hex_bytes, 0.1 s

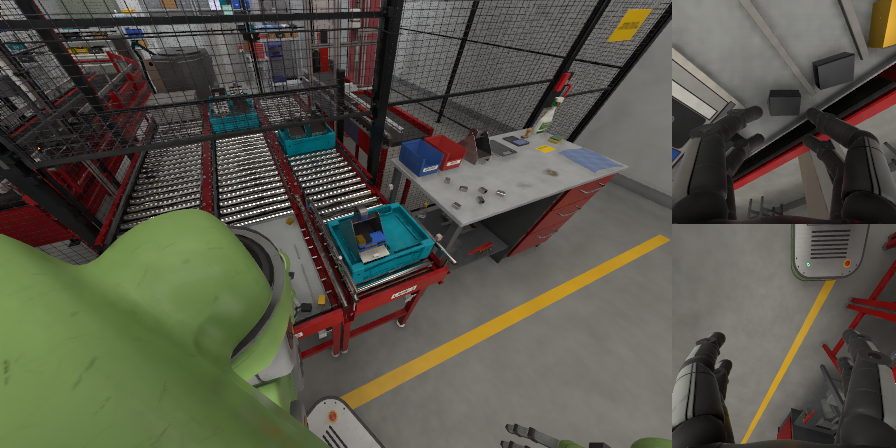R 434 678 -44, 0 100 0, -73 0 68, 126, tips 18 -74 147, 18 74 147, -18 74 147, -18 -74 147. L -189 831 344, 0 98 -19, 94 -7 -32, 48, tips 18 32 147, 18 -32 147, -18 -31 146, -18 32 146. Base. Head 43 46. Camera 880, 0 72 70, 100 0 0

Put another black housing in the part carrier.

80080080080080080000080080080080080080080080080080080080080B8008388008008009F3800800800800800800800800800800800800800800800800800
